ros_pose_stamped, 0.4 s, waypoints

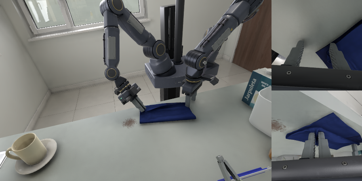R 383 -373 28, 49 48 -73, -69 72 0, 6. L 400 -128 17, 0 1 -100, 57 -82 0, 50. Camera 903 -454 497, -82 10 -56, 20 97 -12
right_pose: {position: {x: 0.3830, y: -0.3730, z: 0.0284}, orientation: {x: -0.347, y: 0.862, z: 0.138, w: 0.342}}
right_gripper: {position: 0.0063}
left_pose: {position: {x: 0.3995, y: -0.1278, z: 0.0172}, orientation: {x: -0.954, y: -0.300, z: 0.000, w: 0.003}}
left_gripper: {position: 0.0500}

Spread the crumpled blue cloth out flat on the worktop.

right_pose: {position: {x: 0.3798, y: -0.3752, z: 0.0302}, orientation: {x: -0.347, y: 0.863, z: 0.137, w: 0.342}}
right_gripper: {position: 0.0239}
left_pose: {position: {x: 0.3935, y: -0.1096, z: 0.0403}, orientation: {x: -0.954, y: -0.300, z: 0.000, w: 0.004}}
left_gripper: {position: 0.0499}
